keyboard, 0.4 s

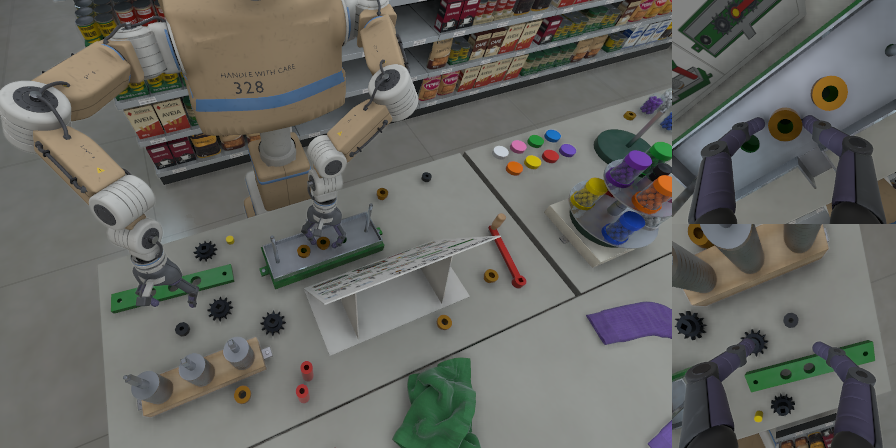R -348 798 292, -1 98 -20, -100 0 1, 68, tips 0 -43 146, 0 42 147. L -5 892 511, -1 98 -17, -98 2 17, 43, tips 0 30 145, 0 -30 146. Base. Camera 944, 3 84 54, 100 -3 0

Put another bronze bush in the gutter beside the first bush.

L> r9 z8 thumb 0 1 1
